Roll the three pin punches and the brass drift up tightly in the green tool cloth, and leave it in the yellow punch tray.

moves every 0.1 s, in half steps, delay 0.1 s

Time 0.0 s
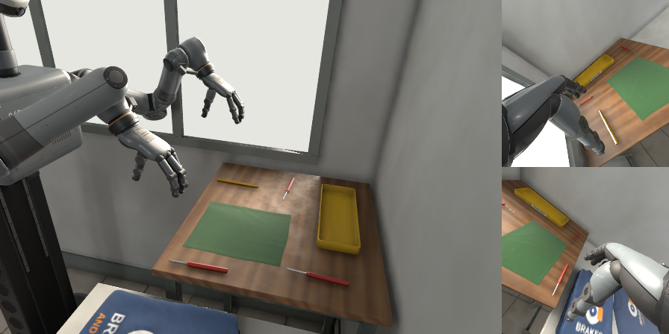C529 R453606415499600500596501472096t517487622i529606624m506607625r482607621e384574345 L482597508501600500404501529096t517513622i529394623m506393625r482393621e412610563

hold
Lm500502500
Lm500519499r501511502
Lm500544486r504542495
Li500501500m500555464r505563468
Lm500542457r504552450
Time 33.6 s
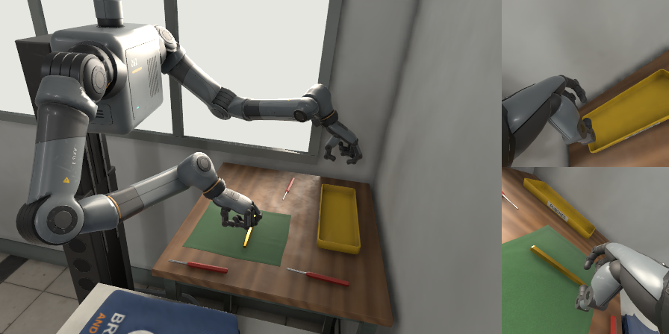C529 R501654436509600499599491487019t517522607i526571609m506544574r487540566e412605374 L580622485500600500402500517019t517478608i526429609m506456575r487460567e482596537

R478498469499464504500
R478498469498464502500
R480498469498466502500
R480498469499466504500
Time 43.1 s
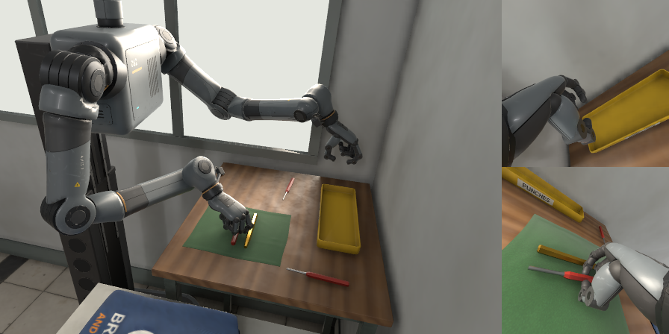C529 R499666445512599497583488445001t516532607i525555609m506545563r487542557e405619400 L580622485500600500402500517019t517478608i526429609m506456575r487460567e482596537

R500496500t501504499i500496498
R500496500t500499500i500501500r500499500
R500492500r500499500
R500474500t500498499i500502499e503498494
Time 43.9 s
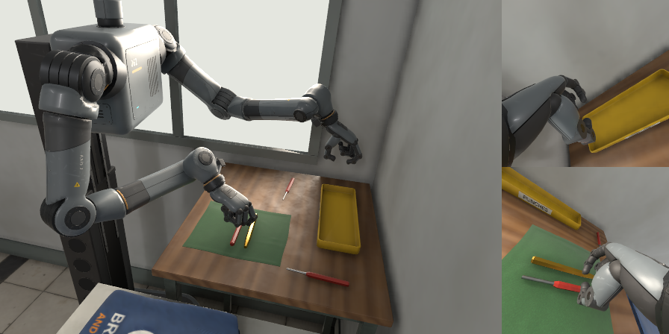C529 R502657443512599497586489451010t516526607i525562609m506544566r487541559e407618398 L580622485500600500402500517019t517478608i526429609m506456575r487460567e482596537

R550490461499464504500t501497500m500500506r500499506
R552496461499464504500m500500505r500499505
R552498461500464502500m500499504
R552498461500464502500
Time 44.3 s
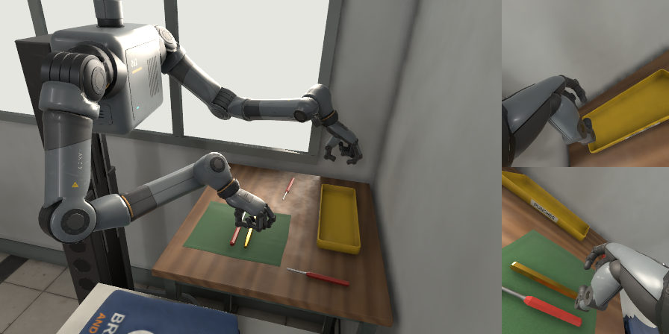C529 R513654435510600499596490475020t517521607i526571609m506544573r487540566e412613387 L580622485500600500402500517019t517478608i526429609m506456575r487460567e482596537

R552498461498464502500e538462445
R550498461498464502500
R550498461499464504500
R550496461499466504500
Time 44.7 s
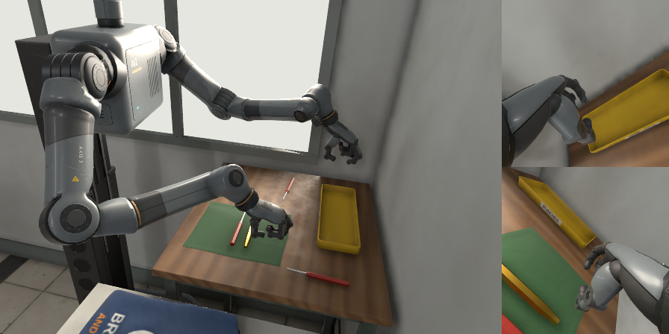C529 R524655427508600500600492503019t517522607i526571609m506544575r487540566e420605375 L580622485500600500402500517019t517478608i526429609m506456575r487460567e482596537

R552496461500466502500
R552496463500464502500
R550496463499464504500
R550498461499464504500
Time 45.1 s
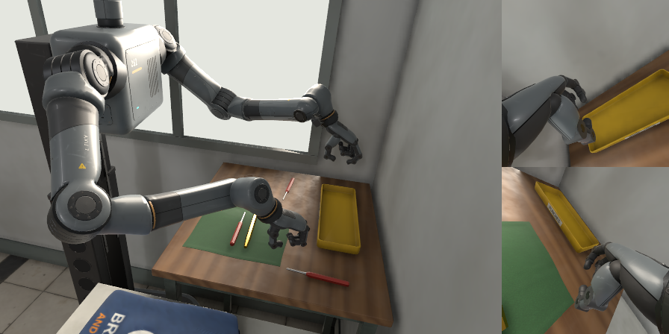C529 R535654419506600501595494530019t517522607i526571609m506544575r487540566e431595367 L580622485500600500402500517019t517478608i526429609m506456575r487460567e482596537

R550498461499464504500
R550496463500464502500
R550496463500464502500
R550498463497466504500
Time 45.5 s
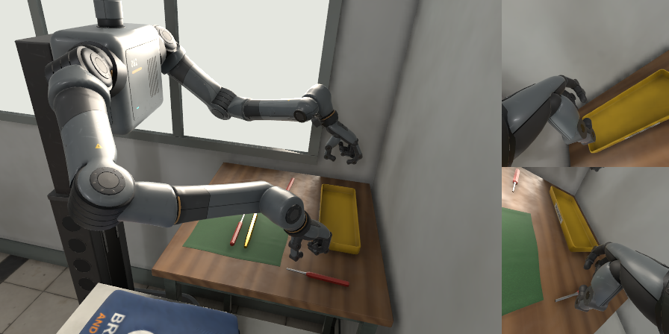C529 R546654410503600501584497555019t517522607i526571609m506544575r487540566e444583363 L580622485500600500402500517019t517478608i526429609m506456575r487460567e482596537

R550496465497466504500
R543498470500468502500
R536498477500472502500
R525498481500480502500
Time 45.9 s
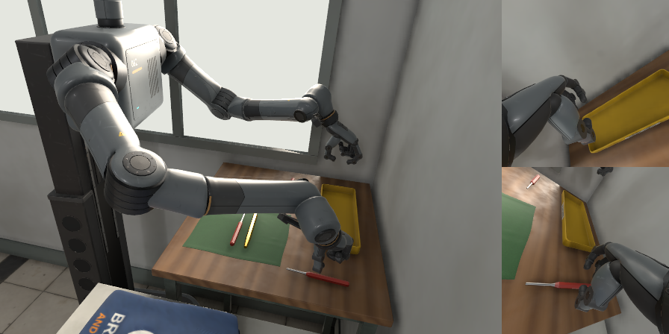C529 R556654402501600500568499573019t517522607i526571609m506544575r487540566e456578368 L580622485500600500402500517019t517478608i526429609m506456575r487460567e482596537

R516498488500488502500
R507500495500494500500
hold
hold
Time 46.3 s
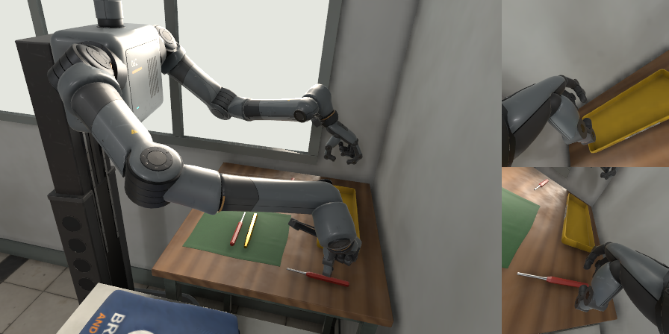C529 R560654400500600501562499579019t517522607i526571609m506544575r487540566e463578374 L580622485500600500402500517019t517478608i526429609m506456575r487460567e482596537

hold
R489518505498498500500
R482536510498494502500
R485546508
R492548503
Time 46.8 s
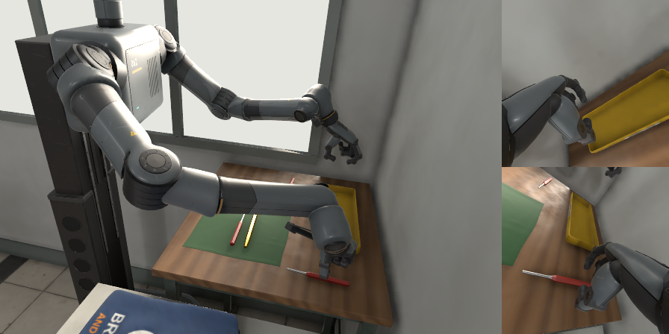C529 R558657401500600500560500580019t517522607i526571609m506544575r487540566e462580374 L580622485500600500402500517019t517478608i526429609m506456575r487460567e482596537

R496542501
R500528502
R502518500
R500512500
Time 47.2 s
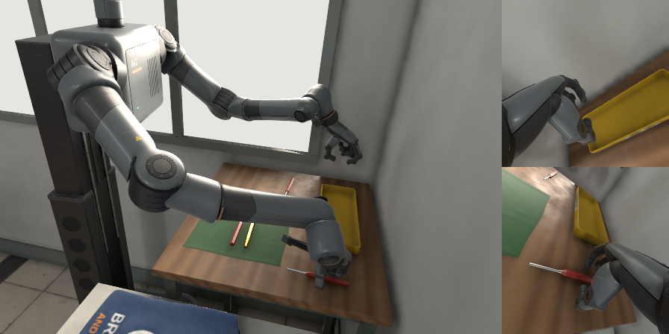C529 R556666402499600500560501580019t517522607i526571609m506544575r487540566e463584378 L580622485500600500402500517019t517478608i526429609m506456575r487460567e482596537

R500506500
hold
hold
hold
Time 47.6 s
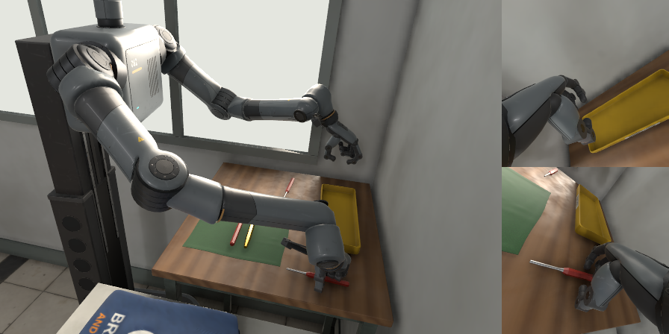C529 R557668402500600500560501580019t517522607i526571609m506544575r487540566e464584379 L580622485500600500402500517019t517478608i526429609m506456575r487460567e482596537

R500502500
R500506500
R500510502
R500512500500500498500
R500500500500500500500i500501501
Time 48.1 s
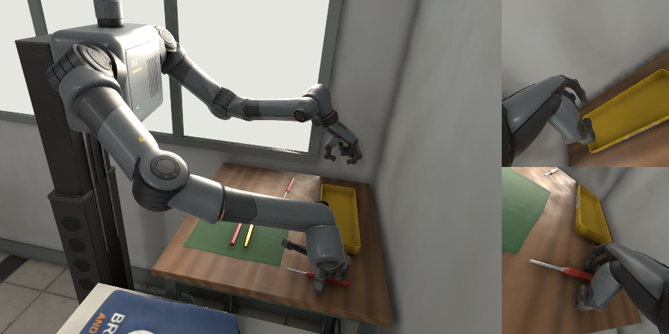C529 R557669402500600500560500580019t517522607i526570608m506544575r487540566e464585380 L580622485500600500402500517019t517478608i526429609m506456575r487460567e482596537

hold
hold
hold
R498500498
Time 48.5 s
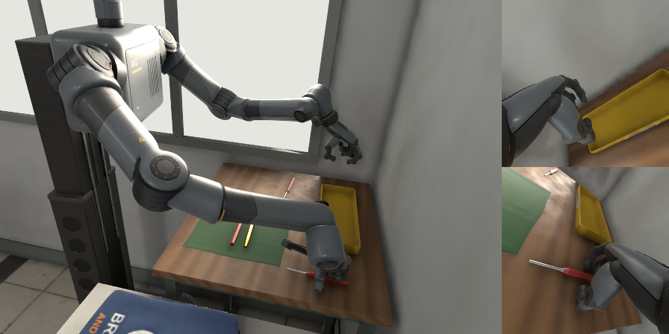C529 R557669402500600500560500580019t517522607i526571608m506544575r487540566e464585380 L580622485500600500402500517019t517478608i526429609m506456575r487460567e482596537

hold
Rt500503500i500497500
R500500500t500505500i500495500
hold
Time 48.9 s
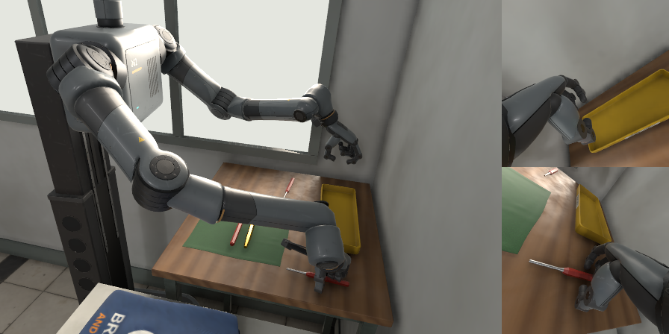C529 R557668402500600500560500580019t517522607i526571609m506544575r487540566e464585380 L580622485500600500402500517019t517478608i526429609m506456575r487460567e482596537

R498498500i500495500
Ri500495500
Rt500501500i500495500
Rt500502500i500495500
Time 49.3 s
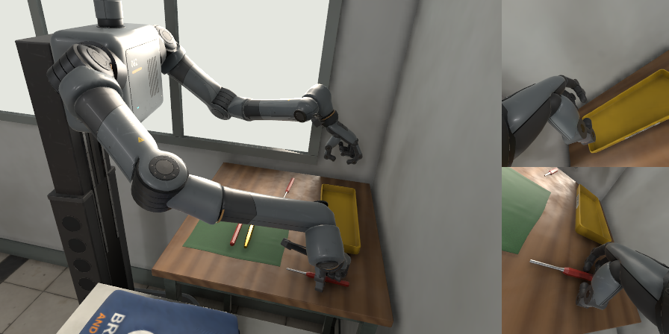C529 R557668402500600500560500580011t518527607i526564609m506544575r487540566e464585379 L580622485500600500402500517019t517478608i526429609m506456575r487460567e482596537

Rt500503500i500495500
Rt500504500i500495500
Rt500504500i500495500
R500500500i500495500
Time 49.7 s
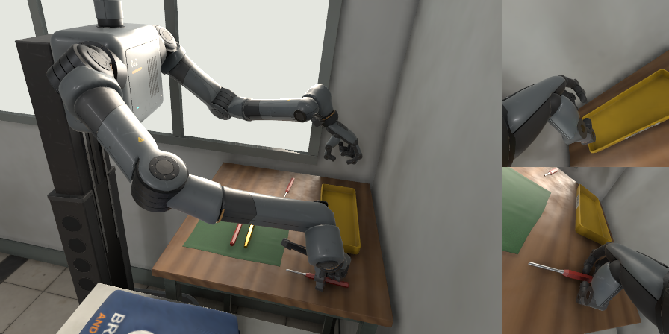C529 R557668402500600500560500580005t518529607i525558609m506544575r487540566e464585379 L580622485500600500402500517019t517478608i526429609m506456575r487460567e482596537

Rt500500499i500498499
Rt501504497i500495496m500500497r500501498
Rt501509496i499492494r500500497
R500494500t501510496m500500497
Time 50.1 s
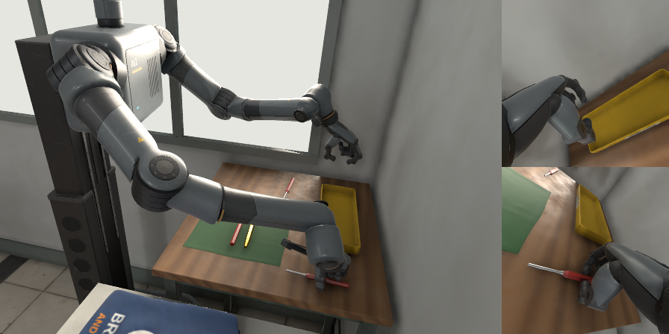C529 R557668402500600500560500580003t517530607i525556608m506544573r487541565e464585379 L580622485500600500402500517019t517478608i526429609m506456575r487460567e482596537

R500472500t501511497i499491496m500500497r500500497
R498446502m500500497r500500497
R491420505500506498500t502510496i499490495m500500497r500500497
R480412511500512498500t503510496m500500497r500500497
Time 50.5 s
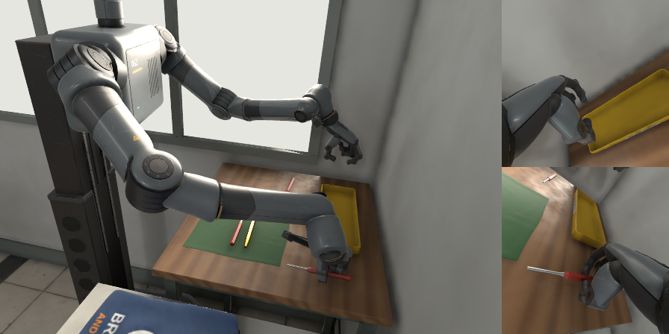C529 R556661402500600500560500580001t516532607i525555609m506544569r487540562e462583376 L580622485500600500402500517019t517478608i526429609m506456575r487460567e482596537

R462442523500524498500m500500497
R449480533500534498500m500500497r500501497
R442500540502536498500
R444502540505536497500m500501498
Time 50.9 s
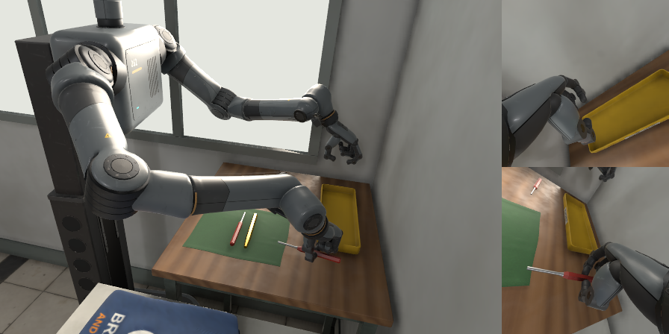C529 R548650407502600499575499566001t516532607i525555609m506544566r487541558e451578364 L580622485500600500402500518019t517478608i526429609m506456575r487460567e482596537

R444504540503538496500m500501498r500501499
R444504540503538496500
R444504538503538496500
R444504538503538496500
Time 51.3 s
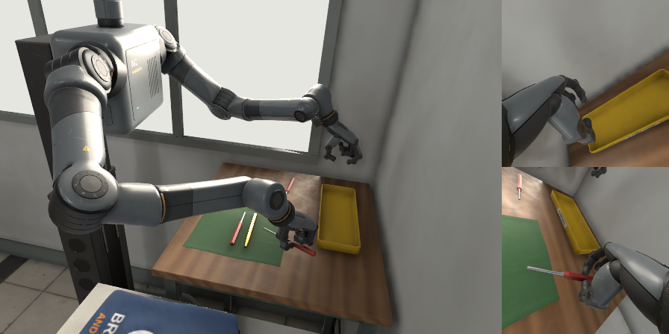C529 R535651416504600501590496543001t516532607i525555609m506545564r487542557e437583361 L580622485500600500402500517019t517478608i526429609m506456575r487460567e482596537

R446504539503538496500
R446504537500538498500
R444504538500536498500
R444504538501536496500
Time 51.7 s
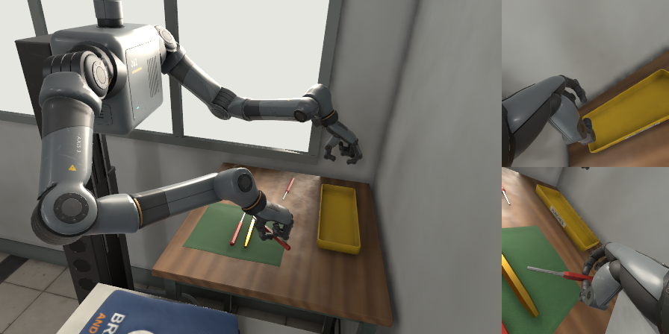C529 R523652424506600501599494515001t516532607i525555609m506545564r487542557e425595366 L580622485500600500402500517019t517478608i526429609m506456575r487460567e482596537

R444504538501536496500
R444504538501538496500
R444504538500538498500e465540547
R444506540500536498500
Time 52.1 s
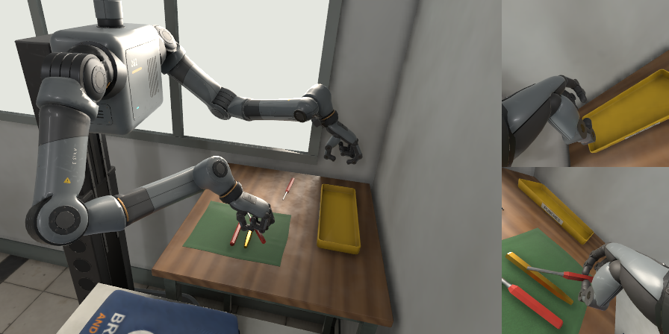C529 R511652432509600500599491487001t516532607i525555609m506545564r487542557e414606375 L580622485500600500402500517019t517478608i526429609m506456575r487460567e482596537

R446506539501536496500
R444504538503536496500
R444502538502536498500
R446508537500534498500
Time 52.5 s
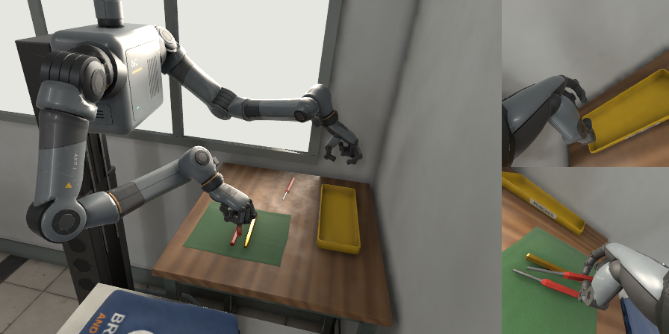C529 R499653441511599499591489460001t516532607i525555609m506545564r487542557e407613387 L580622485500600500402500517019t517478608i526429609m506456575r487460567e482596537

R457528530500528498500e482514542
R473544520500518498500
R487548508500508500500
R496542499
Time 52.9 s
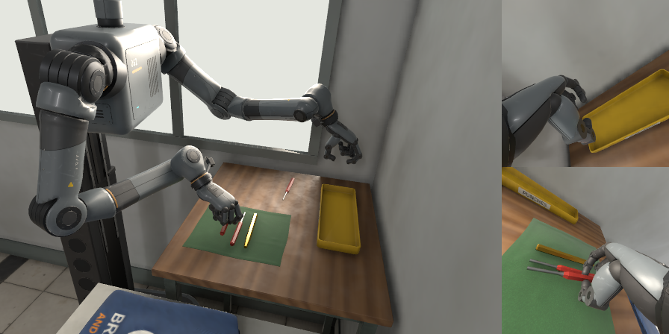C529 R491660446513599497582488444001t516532607i525555609m506545564r487542557e402617396 L580622485500600500402500517019t517478608i526429609m506456575r487460567e482596537

R500534498
R500524500
R500512500
hold
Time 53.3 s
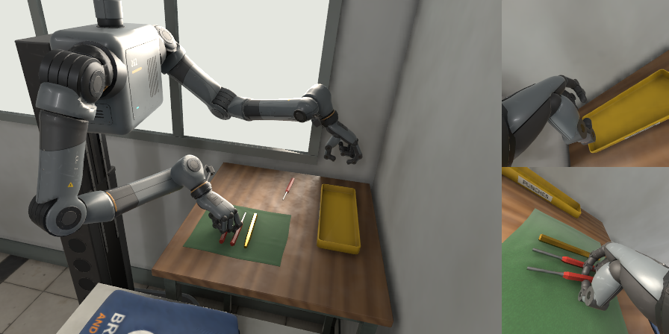C529 R491666446513599497582488444001t516532607i525555609m506545564r487542557e401617397 L580622485500600500402500517019t517478608i526429609m506456575r487460567e482596537

hold
R502500500
Rt502511496i499489494r500501499
hold
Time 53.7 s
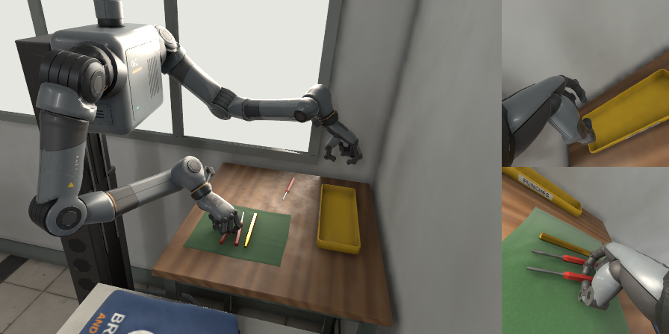C529 R491667446512599497582488444001t516532607i525555609m506545564r487542557e401617397 L580622485500600500402500517019t517478608i526429609m506456575r487460567e482596537

hold
R500498502
hold
hold
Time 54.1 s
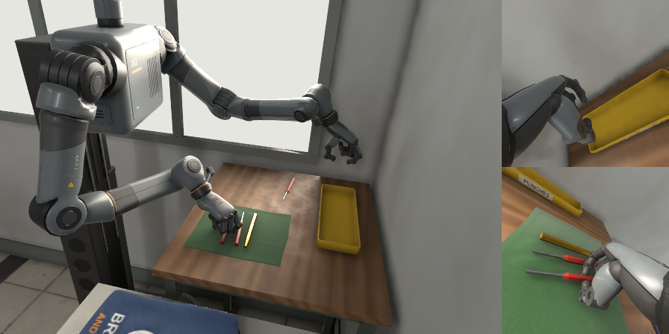C529 R491667446512599497582488444001t516532608i525555609m506545564r486543556e401617397 L580622485500600500402500517019t517478608i526429609m506456575r487460567e482596537

hold
Le495506489
Le488516470
Le484520457
Le483516453
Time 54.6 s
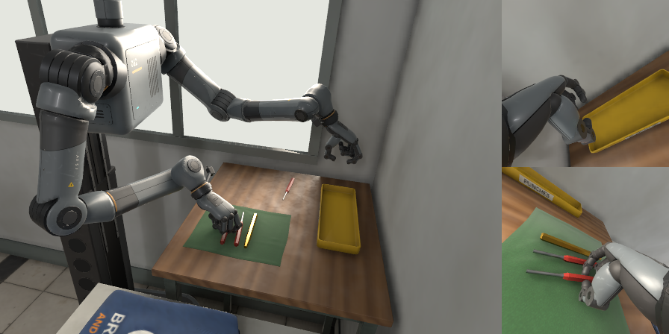C529 R491666446512599497582488444001t516532608i525555609m506545564r486543556e401617397 L580622485500600500402500517019t517478608i526429609m506456575r487460567e481598534

Le487510462
hold
hold
hold
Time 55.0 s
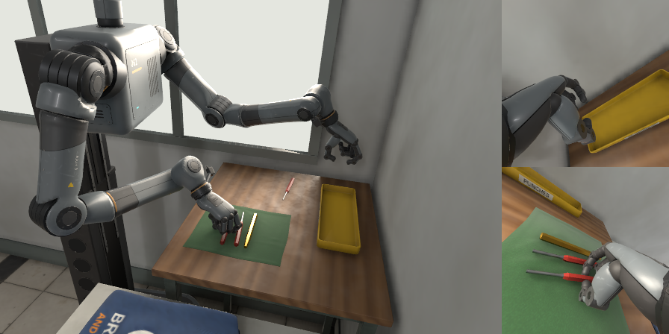C529 R491667446512599497582488444001t516532608i525555609m506545564r486543556e401617397 L580622485500600500402500518019t517478608i526429609m506456575r487460567e478600527

hold
hold
Rt502506498i500494497 L484512512500498500500e490512527
R500496500t500499500i500499500 L465530529500494500500e476524553
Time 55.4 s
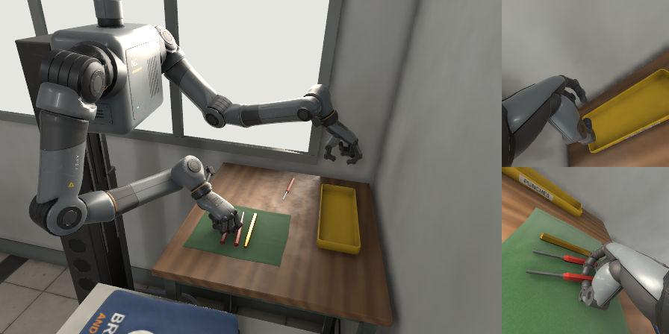C529 R491666446512599497582488444001t516532608i525555609m506545564r486543556e401617397 L580622485500600500402500517019t517478608i526429609m506456575r487460567e478600527

Ri500501500 L449548547500492500500e454538556
R500492502t500499500i500502500 L437556556500490500500e435546547
R498476500t500498499i500503499 L431562561500488502500
R499458494t500497500i500503500 L431562561500488502500
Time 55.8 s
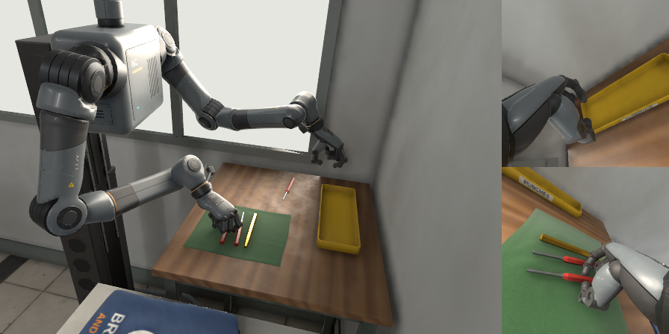C529 R491666446512599497582488444003t515531608i525556610m506545564r486543556e401617397 L570632494501600500401501512019t517478608i526429609m506456575r487460567e469608538

R502442474500494502500t501493500i501510499m500499505r500498504e497490475 L431562559500488500500
R505436450499488504500t501490501i501513500m500498507r500499505e495480451 L433562559500488500500
R507444424501484506500t501493501m500498508r500499505e489466434 L440556554500490502500
R509456410501482508500t501497500m500500506r500499506e483454423 L447548545500492502500
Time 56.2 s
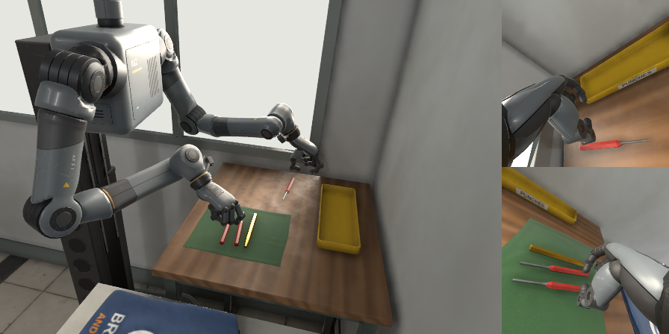C529 R491654441511599497584489448014t516524608i526565609m506544568r487542559e401615392 L555645507501600500400501502019t517478608i526429609m506456575r487460567e451616546

R509462406501480508500m500501504r500499505e481446421 L463534533502494500500
R509462406501478506500r500499504 L477524521502496500500
R509462406499478506500 L488512510
R509462410499480506500m500500501r500500501
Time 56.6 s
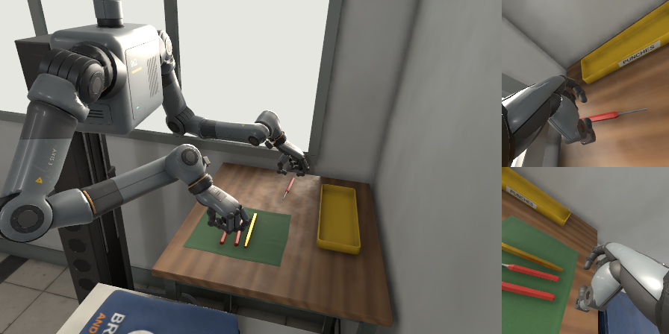C529 R493645421505600500592495461020t517521608i526571609m506544574r487541565e396603375 L547653515500600500400500498019t517478608i526429609m506456575r487460567e440618550

R509466423501482506500r500500501
R507472434499486506500
R505480452499490504500e494452469
R502488470500494502500e497464479
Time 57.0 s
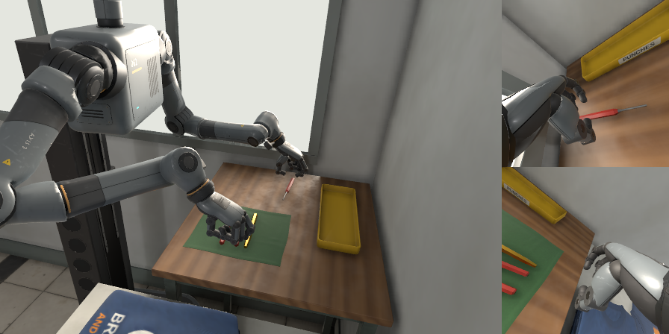C529 R495638403501600500597499474020t517521608i526571609m506544575r487540567e393589363 L546654515500600500400500497019t517478608i526429609m506456575r487460567e440618550

R502494486e497484492
R501498496
R500500500500500500500
hold
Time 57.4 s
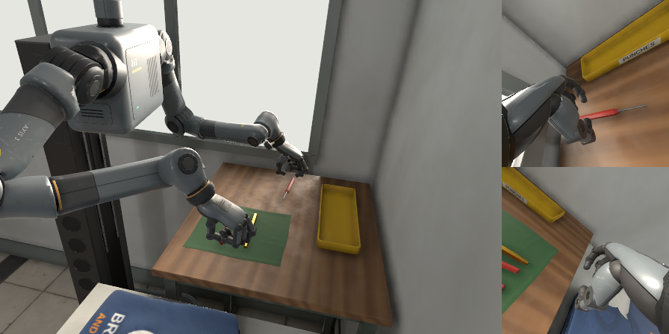C529 R495636399500600500597500477020t517521608i526571609m506544575r487540567e392584361 L546654516500600500400500497019t517478608i526429609m506456575r487460567e440618550

L500502500
L502520498
L507538497498498500500
L507546495
L507546495
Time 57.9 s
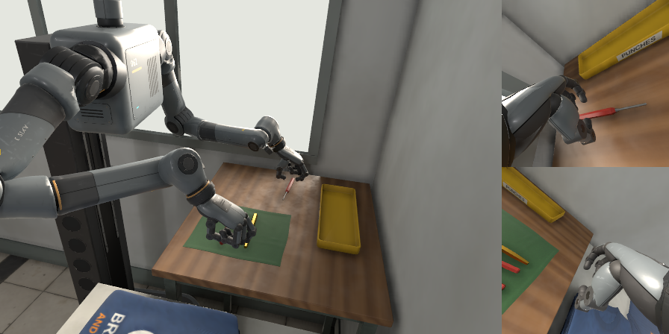C529 R495636399500600500597500477020t517521608i526571609m506544575r487540567e392584360 L547659515500600500400500497019t517478608i526429609m506456575r487460567e440618549

L502538498
L500526500
L500518500
L500514500
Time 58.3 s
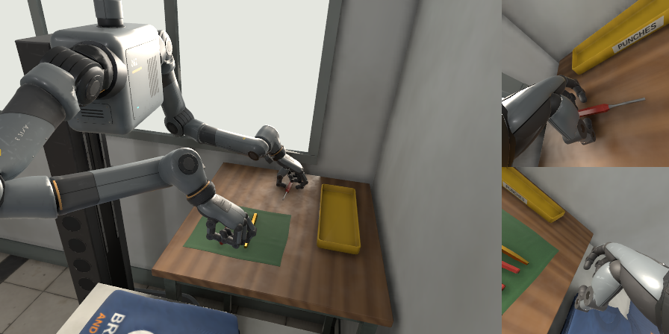C529 R495636399500600500597500477020t517521608i526571609m506544575r487540567e392584361 L548666515500600500400500496019t517478607i526430608m506456575r487460567e440619548

L498514500i500499501
hold
hold
L498508500t501496501i500504501
L498504500t500496501
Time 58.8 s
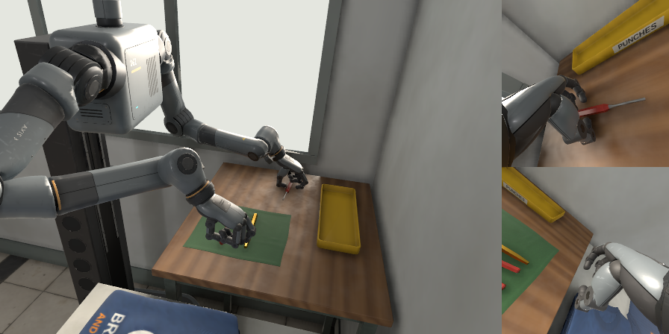C529 R495636399500600500597500477020t517521608i526571609m506544575r487540567e392584361 L548666515501600499400501496019t517478607i526430608m506456575r487460567e440618548

L498502500
Lt500497500i500504500
Li499505500
Lt500498500
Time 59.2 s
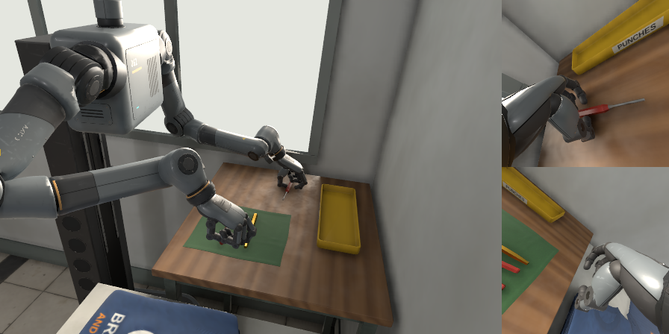C529 R495636399500600500597500477020t517521608i526571609m506544575r487540567e392584361 L548666514500600499400500496012t517474607i526435608m506456575r487460567e440619548

Lt500498500i499504500
R500500500 Lt500497500i500504500
Lt500497500i500504500
Lt500497500i500504500
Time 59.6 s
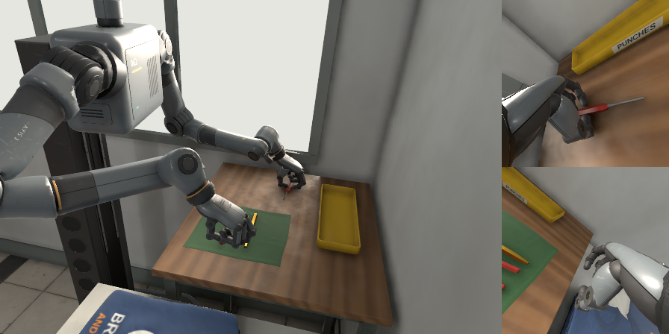C529 R495636399500600500597500477020t517521608i526571609m506544575r487540567e392584361 L548666514500600499400500496007t517471607i525440608m506456575r487460567e439619548

Lt500497501i500504501
Lt500497501i500504501
Lt501498499i500502499m500500499
L500502502t501494497i500505496m500500497r500500497
